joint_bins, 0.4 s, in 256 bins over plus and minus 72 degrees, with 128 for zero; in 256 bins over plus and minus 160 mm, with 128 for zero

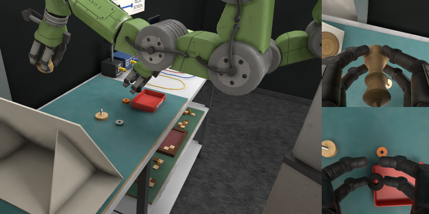R joints -35 -10 60 49 152 85 -105, 540 107 897, 43 21 -88, 43 -90 -1, 13, tips 18 -17 129, 18 12 129, -18 20 131, -18 -19 130. L joints 21 -9 87 35 33 -106 141, 586 396 1034, 39 15 -91, 59 -80 13, 17, tips 19 16 145, 18 -18 146, -18 -19 145, -18 20 146. Torso joints 757. Base. Camera -225 635 1352, 65 -58 -50, -63 -77 7

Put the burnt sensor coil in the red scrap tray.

139 116 127 136 137 121 118 27 128 128 128 128 128 128 128 128 128 128 128 128 128 128 128 128 128 128 128 5 128 128 128 128 128 128 128 128 128 128 128 128 128 128 128 128
